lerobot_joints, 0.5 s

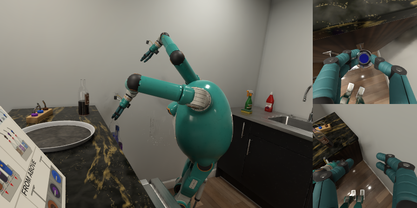R joints 158 -15 101 102 81 95 -144, 440 -240 1390, 68 0 -73, -1 -100 -1, 50, tips 0 -34 146, 12 33 147, -12 33 147. L joints 106 37 -91 96 -112 78 13, 553 52 992, 52 15 -84, 29 -96 1, 19, tips 0 18 145, 12 -18 146, -12 -19 147. Torso joints 485. Base. Camera 63 1221 1373, 17 -96 -22, -98 -18 5
{"right_j1.pos": 157.5, "right_j2.pos": -14.8, "right_j3.pos": 101.3, "right_j4.pos": 102.3, "right_j5.pos": 81.3, "right_j6.pos": 94.6, "right_j7.pos": -144.1, "right_grip.pos": 40, "right_thumb_x.pos": 0.0, "right_thumb_y.pos": -34.1, "right_thumb_z.pos": 145.7, "right_index_x.pos": 11.5, "right_index_y.pos": 33.1, "right_index_z.pos": 146.8, "right_middle_x.pos": -11.5, "right_middle_y.pos": 33.1, "right_middle_z.pos": 146.8, "left_j1.pos": 105.5, "left_j2.pos": 37.3, "left_j3.pos": -91.4, "left_j4.pos": 95.7, "left_j5.pos": -111.8, "left_j6.pos": 78.4, "left_j7.pos": 12.6, "left_grip.pos": 15, "left_thumb_x.pos": 0.0, "left_thumb_y.pos": 17.8, "left_thumb_z.pos": 144.8, "left_index_x.pos": 11.5, "left_index_y.pos": -17.7, "left_index_z.pos": 146.4, "left_middle_x.pos": -11.5, "left_middle_y.pos": -19.3, "left_middle_z.pos": 146.8, "t1.pos": 484.9, "forward.pos": 0.0, "left.pos": 0.0, "turn_left.pos": 0.0}

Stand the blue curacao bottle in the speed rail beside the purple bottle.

{"right_j1.pos": 157.5, "right_j2.pos": -14.9, "right_j3.pos": 101.3, "right_j4.pos": 102.4, "right_j5.pos": 81.2, "right_j6.pos": 94.6, "right_j7.pos": -144.1, "right_grip.pos": 40, "right_thumb_x.pos": 0.0, "right_thumb_y.pos": -34.4, "right_thumb_z.pos": 146.0, "right_index_x.pos": 11.5, "right_index_y.pos": 33.5, "right_index_z.pos": 146.9, "right_middle_x.pos": -11.5, "right_middle_y.pos": 33.5, "right_middle_z.pos": 146.9, "left_j1.pos": 105.7, "left_j2.pos": 33.6, "left_j3.pos": -92.2, "left_j4.pos": 92.0, "left_j5.pos": -110.3, "left_j6.pos": 81.7, "left_j7.pos": 14.2, "left_grip.pos": 4, "left_thumb_x.pos": 0.0, "left_thumb_y.pos": -13.8, "left_thumb_z.pos": 126.9, "left_index_x.pos": 11.5, "left_index_y.pos": 9.2, "left_index_z.pos": 133.5, "left_middle_x.pos": -11.5, "left_middle_y.pos": 9.5, "left_middle_z.pos": 133.9, "t1.pos": 485.2, "forward.pos": 0.0, "left.pos": 0.1, "turn_left.pos": 0.0}
